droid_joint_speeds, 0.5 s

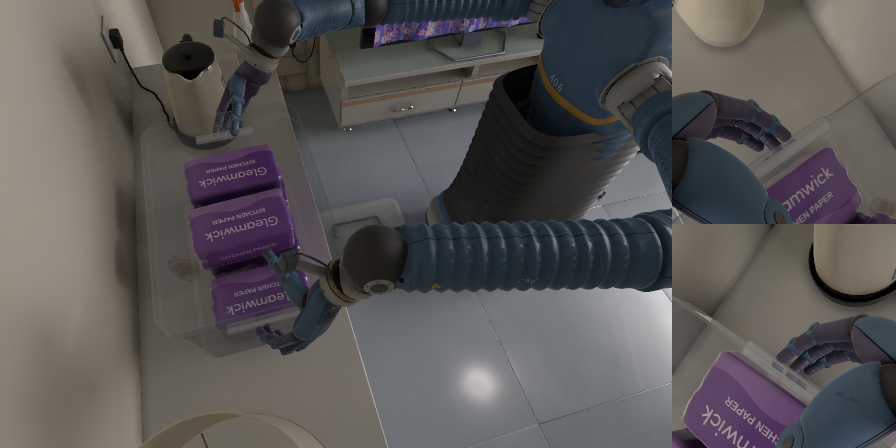R joints 102 10 -60 67 56 -88 146, 1014 100 1011, 46 71 -53, 27 -69 -68, 113, tips 15 -27 139, 23 102 144, 4 100 144, -10 112 138. L joints -40 132 50 71 111 -54 116, 998 474 1011, 52 -65 -55, -24 -73 64, 111, tips 15 27 139, 22 -101 144, 6 -98 143, -11 -111 138. Torso joints 167. Camera 978 763 1660, -16 -51 -84, -96 26 2

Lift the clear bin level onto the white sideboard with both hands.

[0.04, 0.03, 0.05, -0.02, 0.03, -0.04, -0.06, 0.03, 0.000, 0.000, 0.000, 0.000, 0.033, 0.001, 0.004, 0.022, -0.004, 0.000, 0.000, 0.000, 0.01, 0.00, 0.03, -0.11, 0.06, -0.09, -0.11, 0.02, 0.000, 0.000, 0.000, 0.005, -0.037, 0.001, -0.002, -0.028, -0.001, 0.000, 0.000, 0.000, -0.001]
